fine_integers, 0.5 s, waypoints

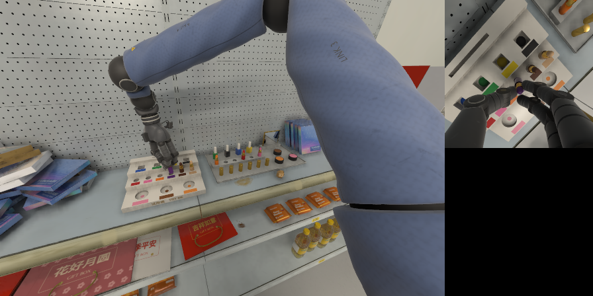R 707 32 102, -4 -11 -99, -76 -65 10, 2, tips 0 -14 176, 15 14 178, -15 7 175. Base. Head -18 28. Camera 143 -30 451, 84 -27 -47, -31 -95 0
70701,3210,10158,27476,-12588,126,181,0,-1360,17635,1517,1430,17762,-1517,712,17485,0,0,0,-3157,4873

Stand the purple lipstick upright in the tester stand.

70595,3024,10472,28200,-12895,-245,0,0,-575,17337,1517,120,17231,-1517,714,17488,-3,25,3,-3150,4873
